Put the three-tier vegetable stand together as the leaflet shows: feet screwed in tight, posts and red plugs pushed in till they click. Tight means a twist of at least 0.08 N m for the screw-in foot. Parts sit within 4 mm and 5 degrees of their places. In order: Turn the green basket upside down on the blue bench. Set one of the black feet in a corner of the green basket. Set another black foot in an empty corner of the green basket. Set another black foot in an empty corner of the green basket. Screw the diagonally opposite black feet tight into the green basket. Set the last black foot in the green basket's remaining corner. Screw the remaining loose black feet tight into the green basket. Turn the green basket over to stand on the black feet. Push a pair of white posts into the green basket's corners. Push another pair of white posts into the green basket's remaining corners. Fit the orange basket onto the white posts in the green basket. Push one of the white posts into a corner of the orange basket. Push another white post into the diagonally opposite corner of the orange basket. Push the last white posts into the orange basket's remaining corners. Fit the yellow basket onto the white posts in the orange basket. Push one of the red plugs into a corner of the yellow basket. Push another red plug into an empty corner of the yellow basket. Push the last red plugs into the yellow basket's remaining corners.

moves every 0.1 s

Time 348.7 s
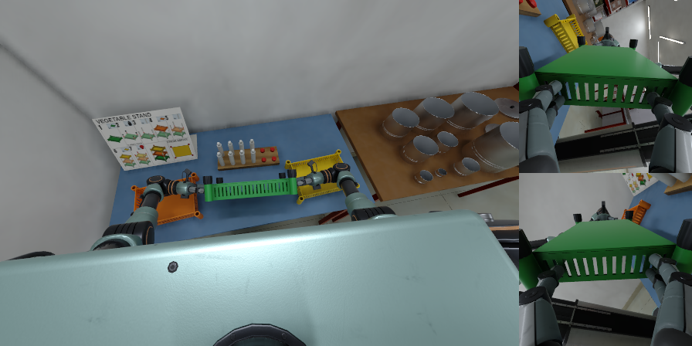C563 R530672325402505481498593537121t500430645i512569646m488568647e577622273 L450672319600506495504407463121t500569646i512431646m488432646e415620262

R494494492480510502500i500495502 L512495498480492495500
R494495493480510502500t500504502i500494502 L511496497480492496500t500496501i500507502
R493496493480510500500 L510496497479492497500
R493495494479510499500 L509496497479492498500i500508502
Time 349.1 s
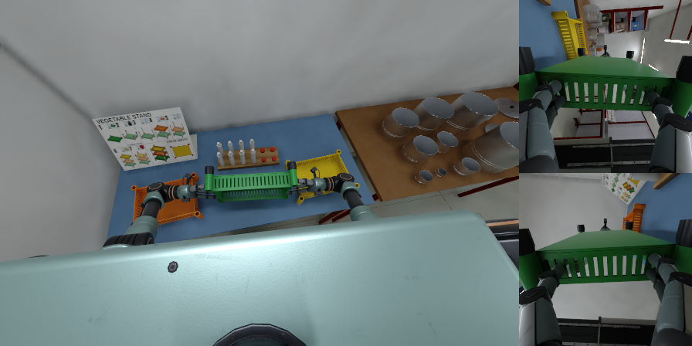C563 R531671323400500496500600507120t500431645i512567647m488568646e580624262 L451670318600500507501400493121t500569645i512431646m488431646e416622255

R493495495479511498500i500495502 L509496497479492499500
R492496496480510497500t500504501 L508497498480491501500i500506502m500501501
R492497496480509496500i500499501m500498501 L508498498480491502500
R491498497480509496500i500502500 L508498497479491502500i500501500m500502501
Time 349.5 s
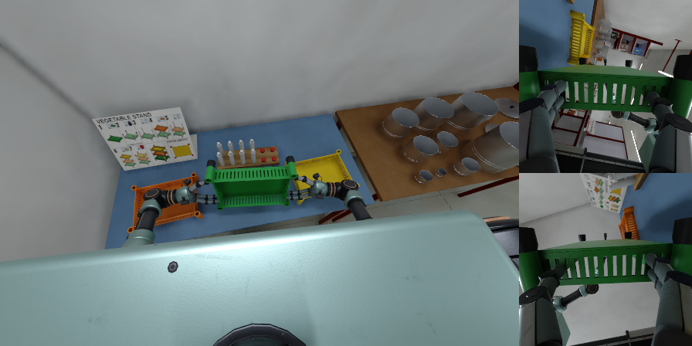C563 R531670322401505510502597476119t500431646i512563648m488570646e584624250 L451670318598504519499403524118t500569645i512437648m488430646e415624243

R491498498480508495500i500504499m500496502 L507498498479491503500i500496499
R490498498479508494500m500495502 L506499498478491504500t500498501i500495498m500504502
R489498499479507492500i500503499m500494502 L506500498478491505500i500495499m500505502
R488499500480506492500t500502501i500502499m500493502 L506500497479492505500i500497499m500506502
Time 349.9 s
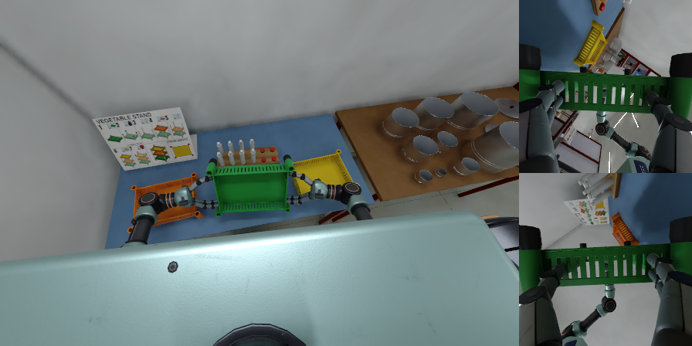C563 R531671323403517518505584446121t500431646i512567647m488571646e587622242 L450671317594516529498416554120t500568646i512434647m488429646e413624232

R488500501480505492500 L505500498479493505500m500506502
R487501503481504492500m500493503 L505501499480493505500t500498501m500506502
R486502504481503491500m500492503 L504503499480493506500t500498501m500506502
R485503505480502491500m500492503 L504504499478493506500m500507502
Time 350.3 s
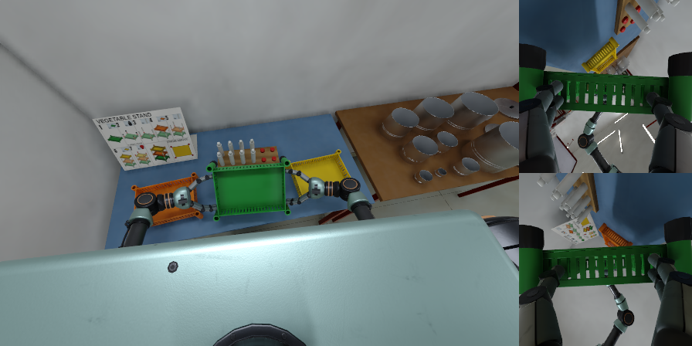C563 R529673324408535517509564424121t500431646i512568647m488571646e587622240 L448673317589533532496436577121t500569646i512432647m488430646e411623226

R483505505479501490500m500491503 L503505499478494506500
R482506506480500490500 L502507500479494505500m500507502
R481509507480499490500m500491503 L501509501479495505500
R480512508481499489500m500490503 L500512502479496506500
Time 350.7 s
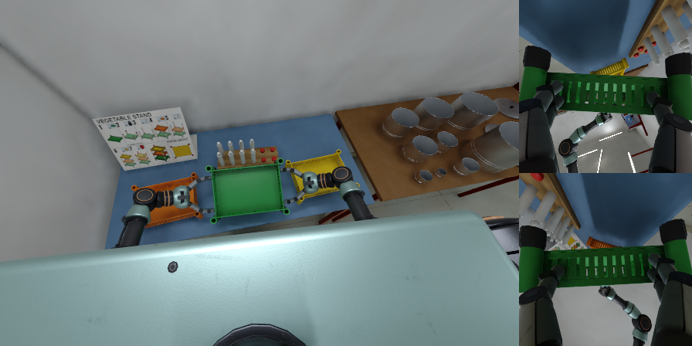C563 R526677327415552506516536408122t500430645i512568647m488570646e581625248 L445677317582550527492464593121t500570646i512432647m488431646e410622227

R478516509481498489500t500504501m500490502 L499516503478496506500m500507502
R476521510482498489500 L497521504479496505500
R472528512484497489500 L493529506482497505500m500507502
R469535512486497490500m500489503 L489537508484498505500m500508503
